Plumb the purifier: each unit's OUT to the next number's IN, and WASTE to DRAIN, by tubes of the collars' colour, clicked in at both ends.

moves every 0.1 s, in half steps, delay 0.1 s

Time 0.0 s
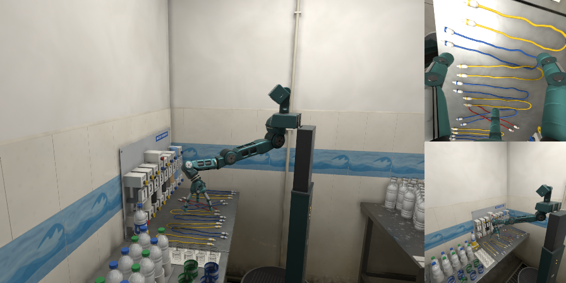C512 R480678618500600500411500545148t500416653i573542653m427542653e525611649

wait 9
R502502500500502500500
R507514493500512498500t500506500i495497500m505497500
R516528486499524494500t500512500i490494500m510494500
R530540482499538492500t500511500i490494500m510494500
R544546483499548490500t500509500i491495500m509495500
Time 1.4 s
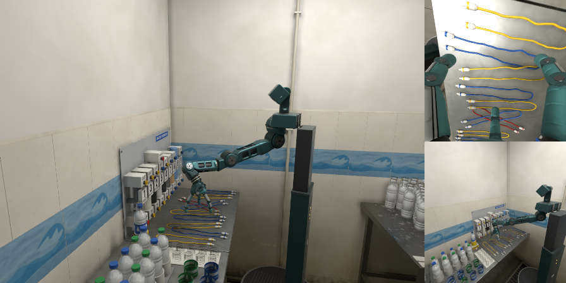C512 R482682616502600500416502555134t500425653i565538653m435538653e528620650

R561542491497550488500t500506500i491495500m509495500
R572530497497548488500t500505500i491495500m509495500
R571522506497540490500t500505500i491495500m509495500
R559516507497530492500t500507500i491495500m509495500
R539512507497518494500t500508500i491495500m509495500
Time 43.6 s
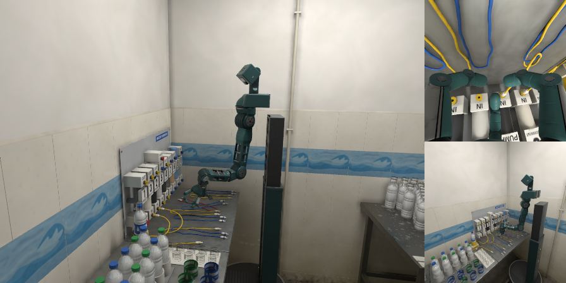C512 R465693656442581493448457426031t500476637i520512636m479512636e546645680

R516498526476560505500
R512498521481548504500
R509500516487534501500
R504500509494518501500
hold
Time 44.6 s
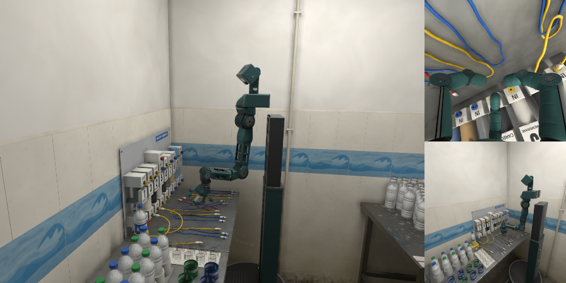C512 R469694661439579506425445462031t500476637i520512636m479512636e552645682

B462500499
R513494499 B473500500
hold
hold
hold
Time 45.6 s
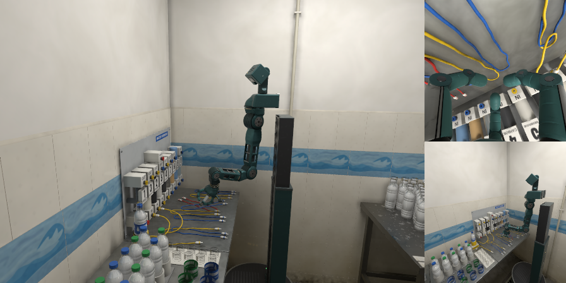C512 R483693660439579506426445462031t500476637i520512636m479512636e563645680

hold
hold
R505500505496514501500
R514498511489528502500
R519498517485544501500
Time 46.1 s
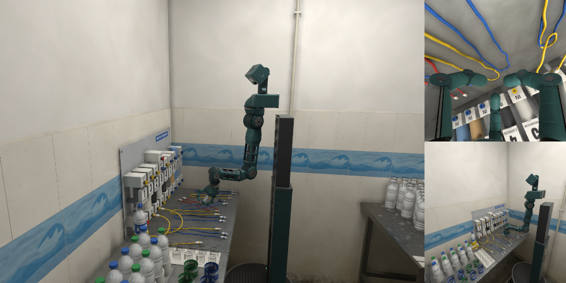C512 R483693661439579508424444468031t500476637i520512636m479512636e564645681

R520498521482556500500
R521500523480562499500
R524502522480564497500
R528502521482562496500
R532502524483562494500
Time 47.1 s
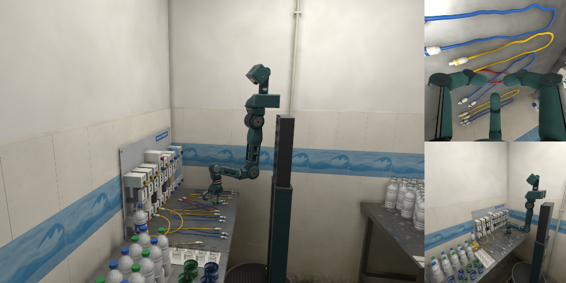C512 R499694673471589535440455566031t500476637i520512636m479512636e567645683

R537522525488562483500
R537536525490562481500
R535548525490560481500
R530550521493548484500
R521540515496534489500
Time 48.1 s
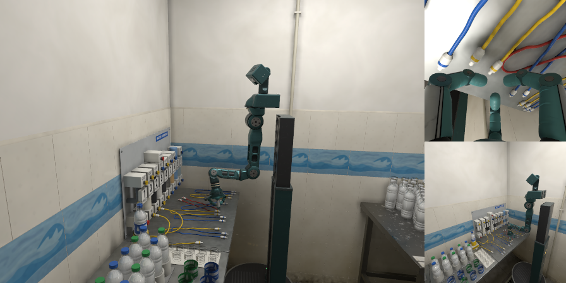C512 R512707680512595530488471595031t500476637i520512636m479512636e569645683

R494514509488504497500
R486528515479506495500
R483536521475508494500
R485538519474508496500
R493536513474506496500
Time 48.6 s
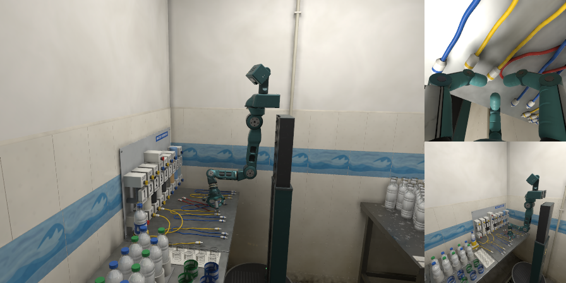C512 R509714683516598513492488599031t500476637i520512636m479512636e563645684

R499532506476504499500
R502524502482502500500
R502516502490502500500
R502510500496502499500
hold
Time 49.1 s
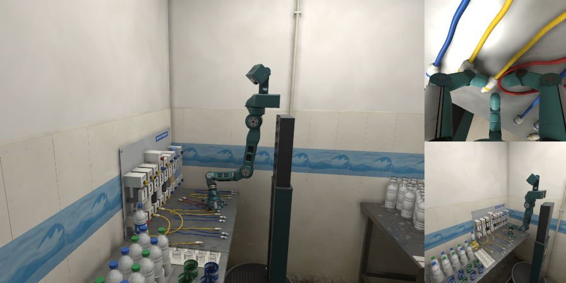C512 R509719684517599498495503600030t500478636i520512636m479512636e559645686

hold
Rt500501501i498499500m502499500
Rt500504501i496498500m504498500
R500506500t500501501i496498500
R500506500t500497501i496498500m504498500
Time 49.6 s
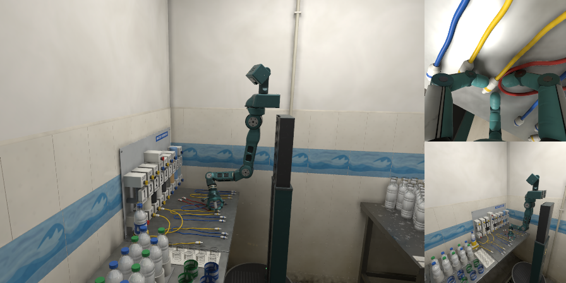C512 R509719684517599498495503600024t500480636i518510636m482510636e559645686

Ri496498500m504498500
Ri496497500m504498500
Ri496497500m504498500
Ri496497500m504498500
Ri495497500m504498500
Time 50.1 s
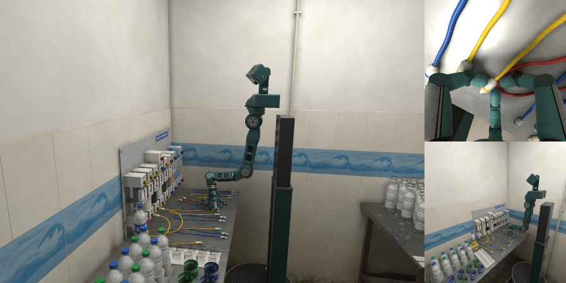C512 R509719684517599498495503600019t500477636i514508637m488507636e559645686

Rm504498500
Ri495497499m504498500
Ri495497499m504498500
Ri499499499m505497500
Rt500504499i496498497m503498498
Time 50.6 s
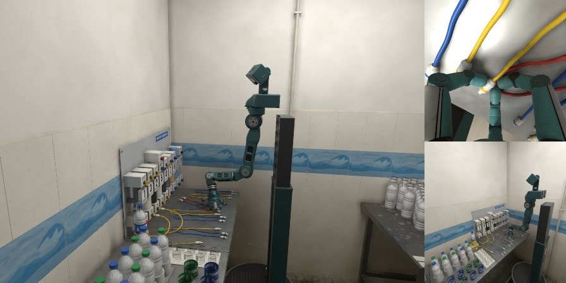C512 R509719684517599498495503600015t500476637i511506638m491505637e559645686

Rt500507497i493496494m506497495
Ri493496495
Rt500507497i493496495m506496495
Ri492495494m507496495
R500506498t500508497m508496495
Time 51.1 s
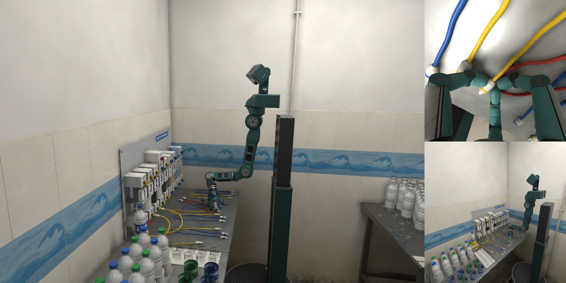C512 R509719684517599498495503600013t500478637i511506637m491505636e559645686

Rt500509496i491495493m508495494
Ri490494493m509495494
R500508498t500510495i489494492m510494492
hold
Rt500511495i488493491m511493492
Rt500511494i488493490m512493491
hold
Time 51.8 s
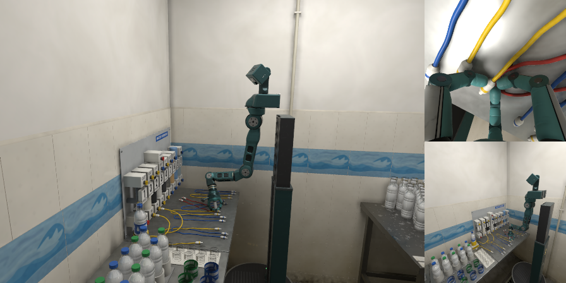C512 R509719684517599498495503600013t500478637i510506637m491505636e559645686

Rt500513494i487492489m513492490
Rt500513493i486492488m514492489
hold
Rt500515492i485492487m515491488
hold
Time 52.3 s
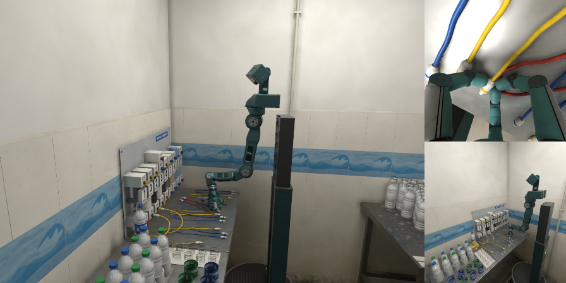C512 R509719684517599497495504600011t500477637i508505637m492505636e559645686

Rt500516491i485491486m516491487
Rm517490486
Rt500517490i484491485m517490485
hold
Rt500519489i483490483m518490483
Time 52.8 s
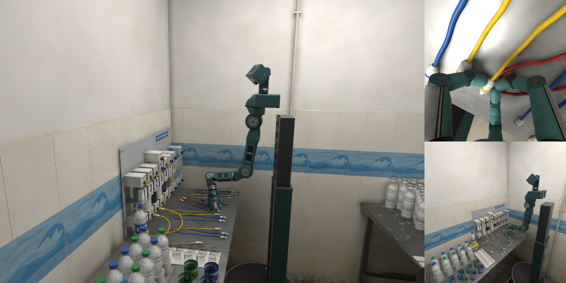C512 R509719684517599498495503600010t500477637i507504637m493504636e559645686

hold
Rt500520488i483490482m519489482
hold
Ri482489481m520488481
Rt500521487i481489480m521488480
hold
Rt500522486i480488479m522487479
R498500500500500500500
hold
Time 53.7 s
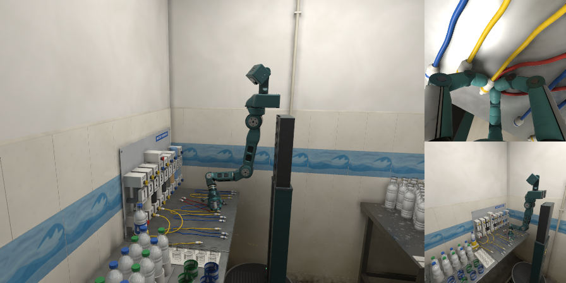C512 R509719684517599497495504600009t500477637i507504637m493504637e559645686

Rt500523485i479488477m523487477
hold
R500500500500500500500
hold
hold
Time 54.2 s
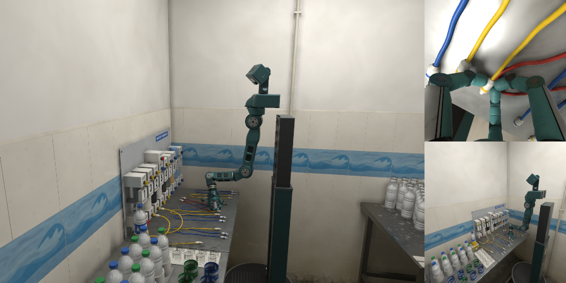C512 R509719684517598497495504600009t500477638i506504637m493504637e559645686

hold
hold
R500504498t500522486i482489479m520488479
R502508498502500500500t500513492i493496490m508495490
R504510499504498499500t500503498i508505498m493504498
Rt500499499i514508500m487508500
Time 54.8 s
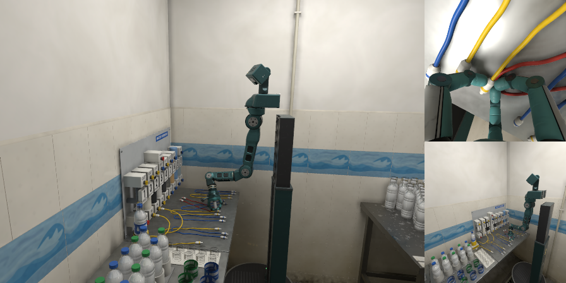C512 R509719684517599498495503600010t500477637i507504636m493504636e559645686

R502506498i514508500m485508501
Ri512507501
Rm497502501
Ri507504502
Ri505503503
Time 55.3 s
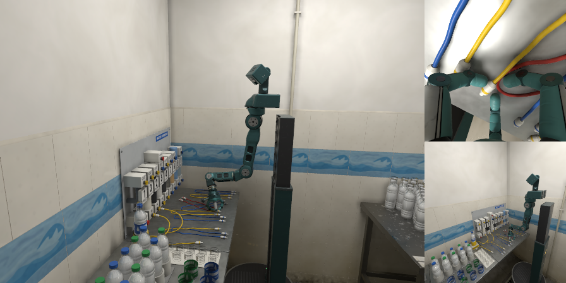C512 R509720684517598499494502600032t500477636i521512634m479512636e559645686

hold
R500502498t500499501i503502504
R499502496
R499500496
R501496496t500501500i502501504
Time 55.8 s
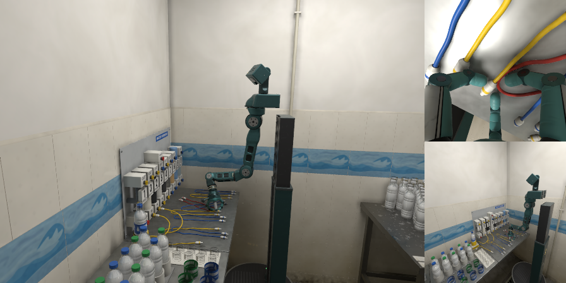C512 R509720683517599499494502600033t500476637i522513635m479512637e559645685

R500490500
R501480504i500500503
R502472500506500501500i498499500
R508472494518496504500i497498498
R509474486526494504500i497498497
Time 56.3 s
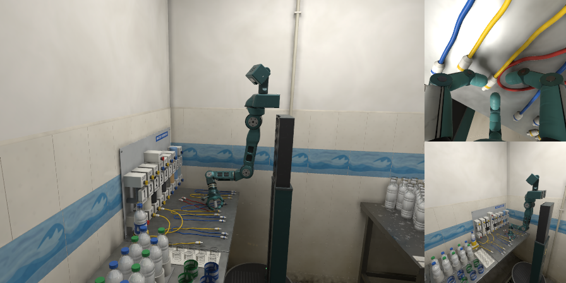C512 R509715683517599502494499600032t500477637i523513639m479512637e562645684

R510476482530494505500
R508476483530494505500
R510476484530492503500
R507482487524494503500
hold
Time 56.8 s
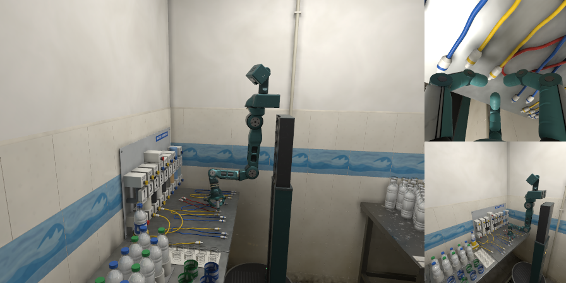C512 R511709680512595528488473596031t500477637i521512637m479512637e568645683

R500498500
R498498502500500500500
hold
hold
R497514505488502497500
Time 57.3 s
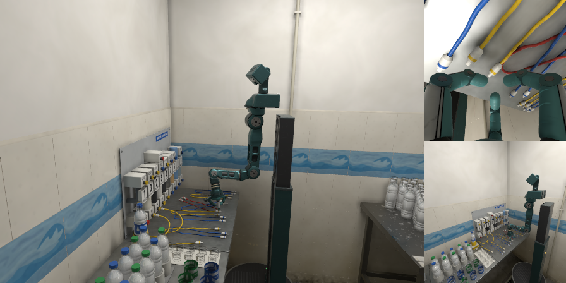C512 R512708680512594531488470595031t500477637i521512637m479512637e569645683

R493528513477502495500
R488534518473502494500
R488534518473502494500
R493534513473504494500
R501532506474504496500
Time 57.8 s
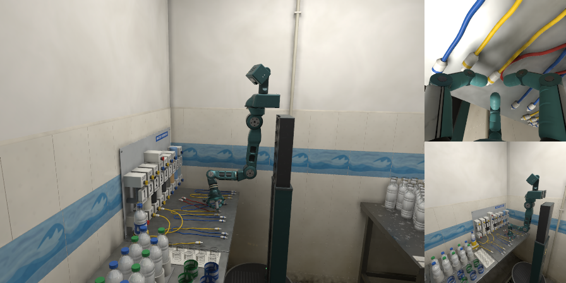C512 R510715683516598512489490599031t500477637i520512637m479512637e562645684

R505524503482504498500
R504514501490502500500
hold
R502504498498500500500t500499500
hold
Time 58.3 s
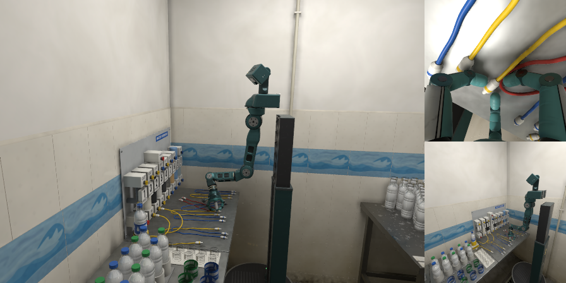C512 R510719683517599500491502600030t500478637i520512636m479512637e560645685

Ri500500501
Rt500499500
Rt500502500i499499501m503498500
R502504498t500505500i497498501m505497500
hold
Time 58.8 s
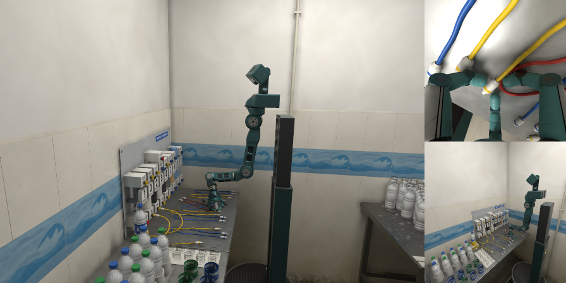C512 R510719683517599499491503600028t500478636i519511636m481511637e560645685

Rt500504500i497498501m505497499
Rt500498500i497498501m505497500
Ri501500501m505497500
Rm504497500
Rm505497500
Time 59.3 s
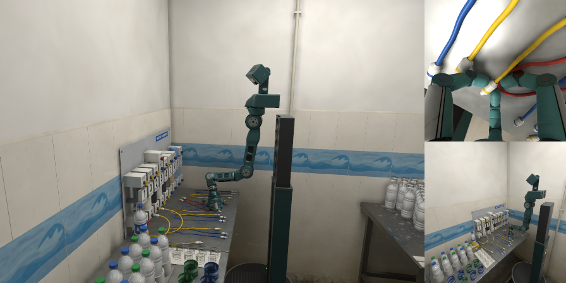C512 R510720683517599499491503600020t500478637i516509636m488507637e560645685

Rt500505498i496498498m505497496
Rt500512494i487492492m512493489
Rt500518488i480488484m519489480
Rt500518488i479488483m522488478
Rt500517490i482490486m520488481
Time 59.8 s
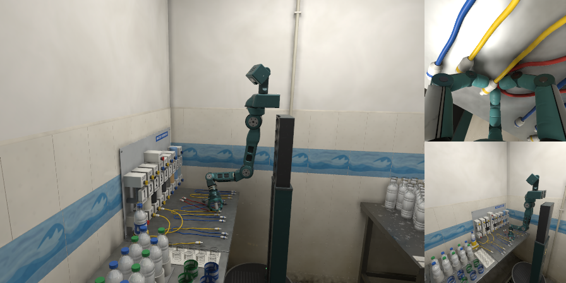C512 R510720683518598499491502600013t500481635i512507634m490506636e560645685

R500502500t500513493i489493491m516491486
Rm516491486
Rt500514492i488493490m517490485
R500504500t500516491i486492489m519489483
Rt500518489i484491486m521488480
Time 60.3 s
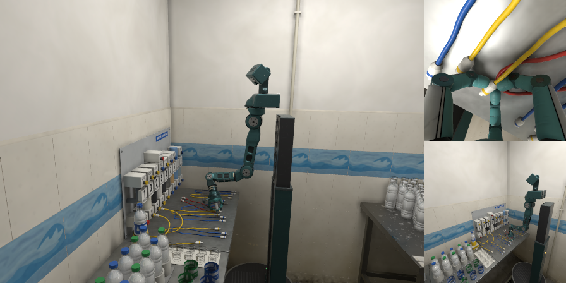C512 R510720683517598499491502600011t500481635i510506633m491505636e560645685

R500506500i483490485m522487479
Rt500519489
hold
hold
hold
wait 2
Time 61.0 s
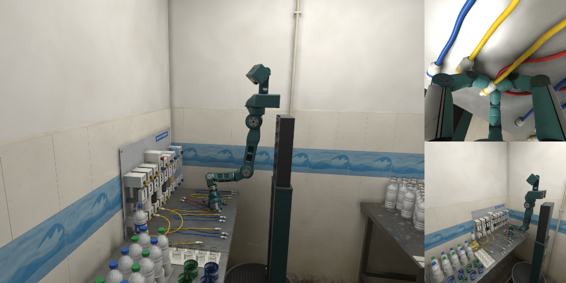C512 R510720683517598499491502600011t500481635i510506633m491505636e560645685

hold
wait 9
R498502500
R487484495503496503500
R470460489504492509500
R453432479506484518500t500518489i485491485m521488480
